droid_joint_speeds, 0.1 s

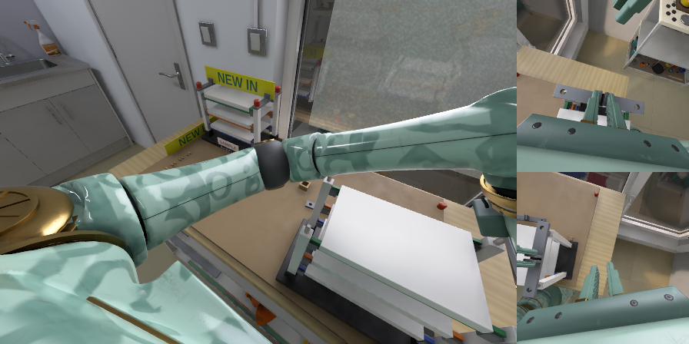R joints 71 74 -31 128 -143 134 150, 402 -352 351, 42 0 -91, 43 -88 19, 15. L joints 77 -7 -59 93 99 -100 33, 391 -204 304, 5 -64 -77, -100 -7 0, 14. Torso joints 370. Base. Head 34 45. Camera 122 46 560, 58 40 -71, 57 -82 0

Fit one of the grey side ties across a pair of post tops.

[0.03, -0.01, -0.01, -0.01, -0.01, 0.02, -0.01, 0.86, -0.10, -0.01, 0.04, 0.03, -0.06, -0.06, -0.01, 1.00, -0.004, 0.000, 0.000, 0.00, 0.00, 0.00]
